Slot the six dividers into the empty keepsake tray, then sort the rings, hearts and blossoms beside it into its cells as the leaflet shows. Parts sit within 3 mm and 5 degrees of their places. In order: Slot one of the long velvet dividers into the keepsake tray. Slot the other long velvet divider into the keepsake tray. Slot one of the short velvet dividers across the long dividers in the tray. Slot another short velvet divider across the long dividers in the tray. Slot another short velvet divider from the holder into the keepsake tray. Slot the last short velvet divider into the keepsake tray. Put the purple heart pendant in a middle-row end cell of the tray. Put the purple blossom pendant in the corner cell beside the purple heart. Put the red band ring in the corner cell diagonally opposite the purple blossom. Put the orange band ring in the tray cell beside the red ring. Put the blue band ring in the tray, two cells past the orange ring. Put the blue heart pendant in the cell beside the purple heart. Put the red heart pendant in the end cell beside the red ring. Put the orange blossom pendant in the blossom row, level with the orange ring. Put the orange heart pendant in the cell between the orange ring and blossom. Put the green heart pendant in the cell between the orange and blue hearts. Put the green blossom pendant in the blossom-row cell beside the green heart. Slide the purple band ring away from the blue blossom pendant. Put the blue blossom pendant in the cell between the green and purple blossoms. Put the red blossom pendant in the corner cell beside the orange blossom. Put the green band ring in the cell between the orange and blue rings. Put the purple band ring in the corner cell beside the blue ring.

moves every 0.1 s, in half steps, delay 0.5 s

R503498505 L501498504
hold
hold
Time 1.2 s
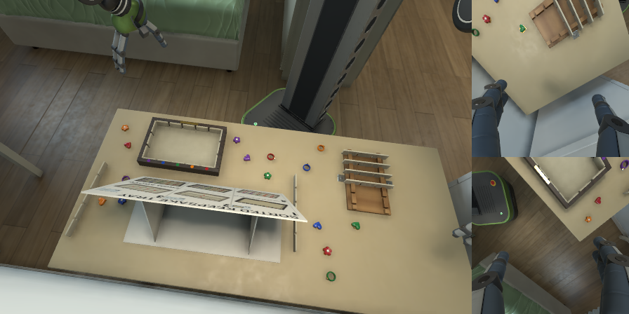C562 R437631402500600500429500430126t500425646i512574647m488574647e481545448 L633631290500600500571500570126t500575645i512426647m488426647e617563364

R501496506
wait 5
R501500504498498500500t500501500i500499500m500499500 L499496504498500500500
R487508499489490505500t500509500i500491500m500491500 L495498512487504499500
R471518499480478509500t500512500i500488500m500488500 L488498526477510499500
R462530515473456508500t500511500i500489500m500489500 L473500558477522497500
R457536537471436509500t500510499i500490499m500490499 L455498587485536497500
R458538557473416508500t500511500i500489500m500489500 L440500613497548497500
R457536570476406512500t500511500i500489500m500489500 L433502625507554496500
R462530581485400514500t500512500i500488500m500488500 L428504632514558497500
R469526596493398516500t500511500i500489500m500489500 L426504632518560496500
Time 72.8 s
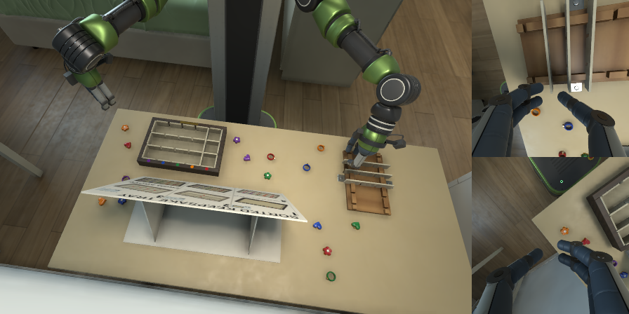C562 R405655379500600500578500438022t500480646i512519646m488519646e456596445 L595668343501600509472509404022t500520645i512481647m488481647e557596430

hold
hold
hold
hold
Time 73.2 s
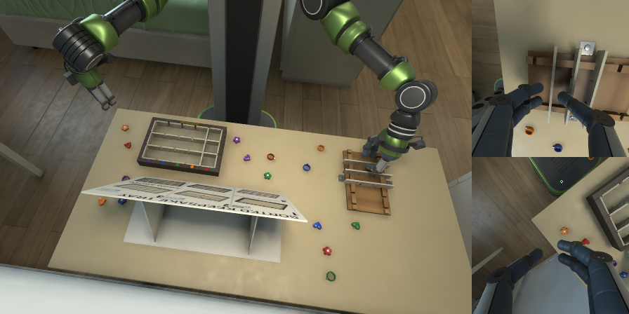C562 R405655379500600500578500438022t500480646i512519646m488519646e456596445 L607671342500599510487510401022t500520645i512481647m488481647e561597424

L498508500t500495500i500506500m500505500
L496514501
L496518501t500495500i500506500m500505500
L498516500t500495500i500506500m500505500
Lt500495500i500506500m500505500
L500504502t500495500i500506500m500505500
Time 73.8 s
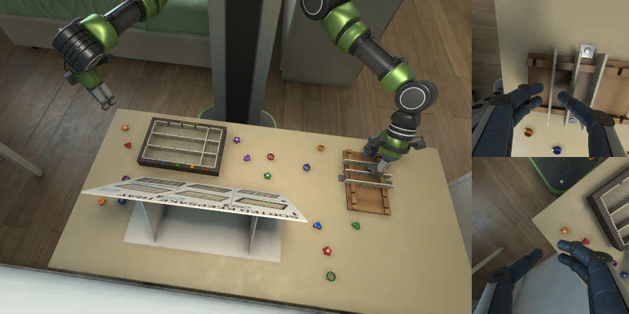C562 R405655379500600501578500438022t500480646i512519646m488519646e456596445 L608672342501599510488510401022t500520645i512481647m488481647e561597423

Lt500495500i500506500m500505500
Lt500495500i500505499m500505500
Lt500501500i500501499m500505500
Lt500495497i500506497m500503498
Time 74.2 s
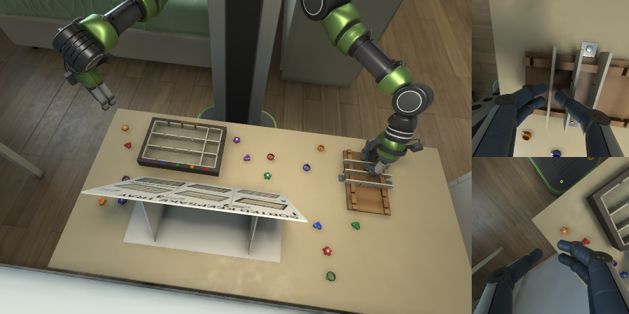C562 R405655379500600501578500438022t500480646i512519646m488519646e456596445 L607675342501599510488510401011t500514645i512487647m488486647e561597423

Lt500487493i500512494m500509495
Lt500479489i500517492m500513492
Lt500479489i500517492m500515493
Lt500481490
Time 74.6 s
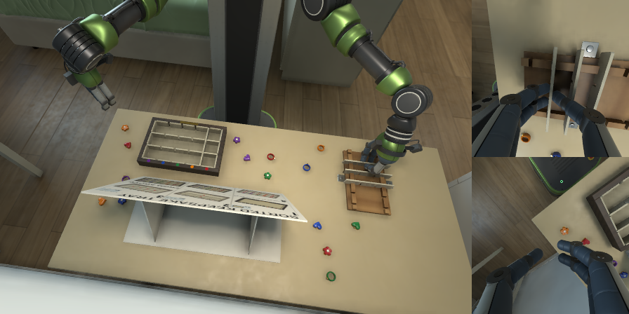C562 R405655379500600500578500438022t500480646i512519646m488519646e456596445 L607675342501599510488510401001t500510646i512492648m488491647e561597423

Li500518492
Lm500515493
L500492502
L500484500
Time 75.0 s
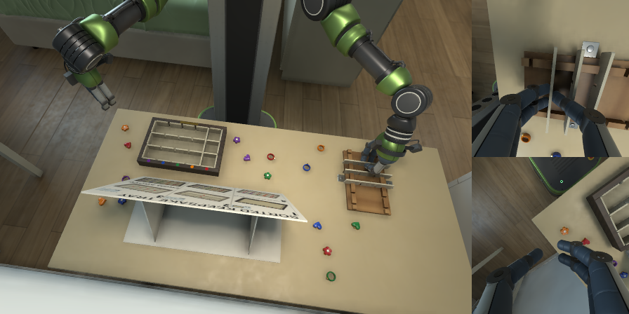C562 R405655379500600501578500438022t500480646i512519646m488519646e456596445 L607675342501599510488510401000t500508645i512493647m488493646e561597423

L500464500
L492444502500502500500
L462432505500514500500
L422434510500526502500
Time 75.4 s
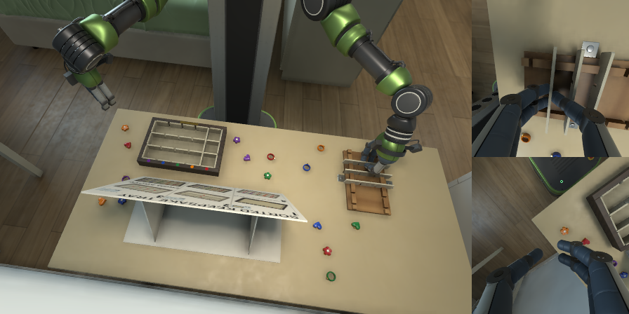C562 R405655379500600500578500438022t500480646i512519646m488519646e456596445 L607675342501599510488510401000t500508644i512493647m488493646e561597423

L382454514500538502500
L356474516500546502500
L344492516502552501500
L340498517503554503500
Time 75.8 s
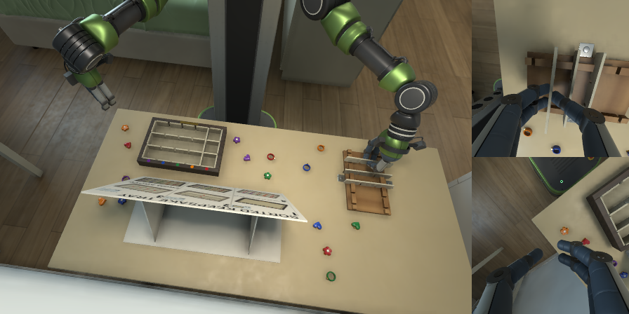C562 R405655379500600501578500438022t500480646i512519646m488519646e456596445 L607670342501599510487510401000t500508644i512493647m488493646e561597424

L340500517501554504500
L340500519501552504500
L340500517501552504500
L338502518503554503500
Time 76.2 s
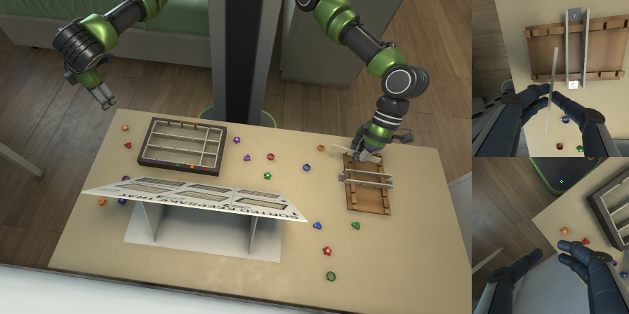C562 R405655379500600500578500438022t500480646i512519646m488519646e456596445 L589661343503599510468510406000t500508644i512493647m488493646e557596432

L338502518503554503500
L338500518503554503500
L340500517503552503500
L338500518503552505500
